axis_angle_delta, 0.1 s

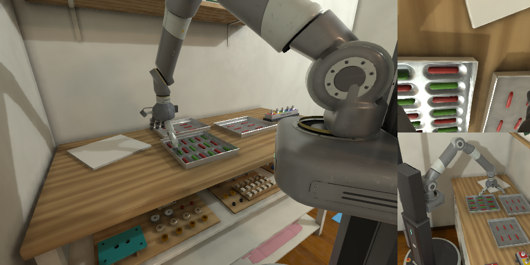R 635 -227 36, 10 -9 -99, 78 -61 13, 152, tips 0 -120 156, 30 118 160, 0 118 161, -30 119 160. Base. Camera 177 454 332, 37 -87 -32, -92 -38 -3

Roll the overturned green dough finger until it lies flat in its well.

position: -0.6 -0.6 0.0; thumb: 0.0 0.0 0.0; index: 0.0 0.0 0.0; middle: 0.0 0.1 -0.1; ring: 0.0 0.0 0.0
base: 0.0 0.0 0.0
